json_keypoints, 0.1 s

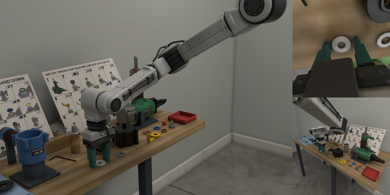R 647 428 12, 0 0 -100, 23 -97 0, 52. Camera -342 912 555, 79 -55 -28, -58 -81 -3
{"arm": {"points": [647.5, 428.4, 132.1, 638.9, 463.4, 12.1, 655.6, 393.2, 12.1]}}

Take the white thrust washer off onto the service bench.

{"arm": {"points": [647.4, 428.2, 131.7, 638.3, 465.1, 11.7, 655.9, 391.4, 11.6]}}
